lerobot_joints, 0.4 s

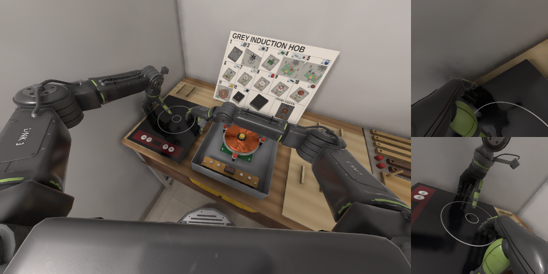R joints 63 21 -81 85 54 -35 30, 532 84 34, 2 33 -94, 72 65 25, 84, tips 11 -8 123, 21 92 125, 4 92 125, -12 92 122, -28 93 108. L joints 86 33 -101 68 72 -81 113, 600 262 41, -5 -29 -96, -28 -91 29, 96, tips 15 12 123, 21 -111 122, 4 -110 124, -13 -112 119, -28 -104 102. Torso joints 444. Base. Head 3 55. Camera 97 5 552, 57 3 -82, 5 -100 0
{"right_j1.pos": 62.5, "right_j2.pos": 20.6, "right_j3.pos": -80.7, "right_j4.pos": 85.1, "right_j5.pos": 53.9, "right_j6.pos": -34.7, "right_j7.pos": 29.8, "right_grip.pos": 88, "right_thumb_x.pos": 10.7, "right_thumb_y.pos": -7.5, "right_thumb_z.pos": 122.9, "right_index_x.pos": 20.9, "right_index_y.pos": 91.5, "right_index_z.pos": 125.5, "right_middle_x.pos": 3.8, "right_middle_y.pos": 91.8, "right_middle_z.pos": 125.2, "right_ring_x.pos": -12.3, "right_ring_y.pos": 92.4, "right_ring_z.pos": 121.5, "right_little_x.pos": -27.7, "right_little_y.pos": 92.6, "right_little_z.pos": 108.0, "left_j1.pos": 86.0, "left_j2.pos": 32.6, "left_j3.pos": -101.3, "left_j4.pos": 67.6, "left_j5.pos": 72.0, "left_j6.pos": -81.2, "left_j7.pos": 113.0, "left_grip.pos": 100, "left_thumb_x.pos": 14.8, "left_thumb_y.pos": 12.3, "left_thumb_z.pos": 122.9, "left_index_x.pos": 21.1, "left_index_y.pos": -110.9, "left_index_z.pos": 122.1, "left_middle_x.pos": 4.2, "left_middle_y.pos": -110.1, "left_middle_z.pos": 123.9, "left_ring_x.pos": -12.7, "left_ring_y.pos": -112.3, "left_ring_z.pos": 119.3, "left_little_x.pos": -27.7, "left_little_y.pos": -104.2, "left_little_z.pos": 102.3, "t1.pos": 443.5, "forward.pos": 0.0, "left.pos": 0.0, "turn_left.pos": 0.0, "pan.pos": 2.8, "tilt.pos": 54.8}

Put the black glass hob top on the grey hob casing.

{"right_j1.pos": 63.7, "right_j2.pos": 20.6, "right_j3.pos": -79.4, "right_j4.pos": 87.1, "right_j5.pos": 53.4, "right_j6.pos": -36.4, "right_j7.pos": 31.7, "right_grip.pos": 70, "right_thumb_x.pos": 16.9, "right_thumb_y.pos": 6.2, "right_thumb_z.pos": 125.1, "right_index_x.pos": 20.9, "right_index_y.pos": 89.5, "right_index_z.pos": 125.5, "right_middle_x.pos": 4.2, "right_middle_y.pos": 91.8, "right_middle_z.pos": 125.2, "right_ring_x.pos": -12.2, "right_ring_y.pos": 86.4, "right_ring_z.pos": 121.6, "right_little_x.pos": -27.7, "right_little_y.pos": 88.6, "right_little_z.pos": 109.0, "left_j1.pos": 87.7, "left_j2.pos": 32.8, "left_j3.pos": -100.2, "left_j4.pos": 69.6, "left_j5.pos": 73.3, "left_j6.pos": -83.6, "left_j7.pos": 113.5, "left_grip.pos": 94, "left_thumb_x.pos": 14.9, "left_thumb_y.pos": 12.2, "left_thumb_z.pos": 123.2, "left_index_x.pos": 20.0, "left_index_y.pos": -95.8, "left_index_z.pos": 127.1, "left_middle_x.pos": 4.1, "left_middle_y.pos": -98.7, "left_middle_z.pos": 126.2, "left_ring_x.pos": -12.7, "left_ring_y.pos": -95.9, "left_ring_z.pos": 123.5, "left_little_x.pos": -27.6, "left_little_y.pos": -104.4, "left_little_z.pos": 102.4, "t1.pos": 443.6, "forward.pos": 0.0, "left.pos": 0.0, "turn_left.pos": 0.0, "pan.pos": 2.8, "tilt.pos": 54.8}
